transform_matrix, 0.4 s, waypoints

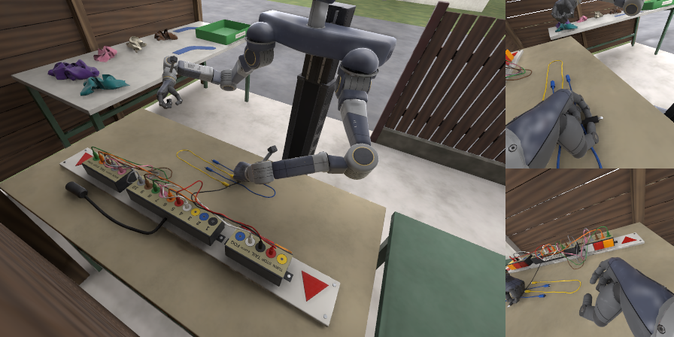R 398 -431 921, 8 82 -57, 100 -9 0, 11, tips 18 28 106, 18 65 108, 7 43 75, -10 41 66, -22 39 59. L 399 12 776, -45 -3 -89, -6 100 0, 1, tips 18 -34 106, 20 -56 107, 7 -44 63, -10 -42 57, -22 -42 51. Base. Camera 953 408 1482, -59 -41 -70, -61 79 6
right matrix: 0.053 0.996 0.076 0.398 0.571 -0.093 0.816 -0.431 0.819 0.000 -0.573 0.921; gripper: 0.011; thumb: 0.018 0.028 0.106; index: 0.018 0.065 0.108; middle: 0.007 0.043 0.075; ring: -0.010 0.041 0.066; little: -0.022 0.039 0.059
left matrix: -0.891 -0.065 -0.449 0.399 -0.056 0.998 -0.032 0.012 0.450 -0.003 -0.893 0.776; gripper: 0.001; thumb: 0.018 -0.034 0.106; index: 0.020 -0.056 0.107; middle: 0.007 -0.044 0.063; ring: -0.010 -0.042 0.057; little: -0.022 -0.042 0.051
base: 0.000 0.000 0.000

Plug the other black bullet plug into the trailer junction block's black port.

right matrix: 0.053 0.996 0.076 0.398 0.572 -0.093 0.815 -0.431 0.819 0.000 -0.574 0.921; index: 0.017 0.065 0.107
left matrix: -0.926 -0.084 -0.367 0.403 -0.077 0.996 -0.034 0.014 0.368 -0.003 -0.930 0.838; gripper: 0.000; thumb: 0.018 -0.040 0.104; index: 0.020 -0.050 0.105; ring: -0.010 -0.043 0.056; little: -0.021 -0.041 0.051
